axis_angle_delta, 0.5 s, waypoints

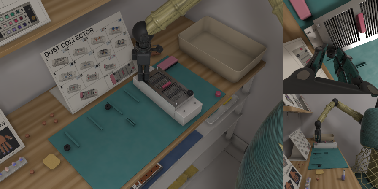R 763 -120 112, 0 0 -100, -70 71 0, 31. Base. Camera 82 604 1124, 45 -47 -76, -73 -69 0

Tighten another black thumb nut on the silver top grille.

position: -0.1 0.0 -0.1; rotation: 0.00 0.00 1.00 63.1
base: 0.0 0.0 0.0
